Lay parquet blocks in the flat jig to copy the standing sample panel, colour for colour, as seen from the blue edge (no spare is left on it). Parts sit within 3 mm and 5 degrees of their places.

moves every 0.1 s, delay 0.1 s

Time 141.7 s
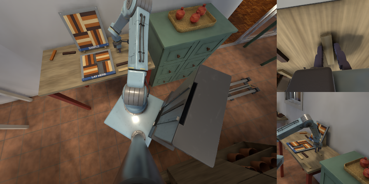C569 R457666419500600499461501592023e502559381

hold
hold
R500499500
R500491500
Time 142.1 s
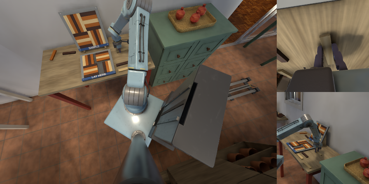C569 R457666419500600499461501592022e502559381

R500483500
R500486500
hold
hold
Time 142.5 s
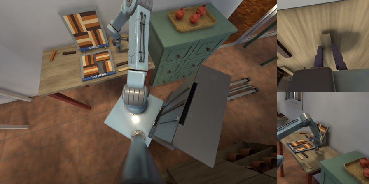C569 R457661419500600500461501592022e502556379

hold
R496493498500493499500
R491487495500485498500
R486483491499482497500
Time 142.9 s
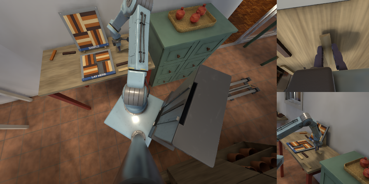C569 R456660419501600499458501591022e502556378

R483485489499482496500
R480486488499482496500
R476486486498481497500e487495497
R476488485498482497500
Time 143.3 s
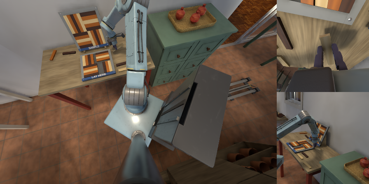C569 R449654414506600499434504575022e497552376

R474490485497482497500
R473492484497482497500
R474493484498482497500
R474494484498482497500
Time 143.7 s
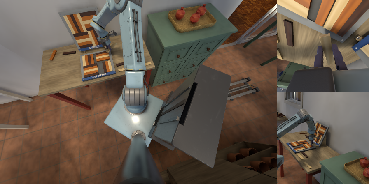C569 R438649408511599498417510554022e489551375

R473495485497482497500
R473497485497482497500
R473498484497482497500
R473500483496483497500e479508501
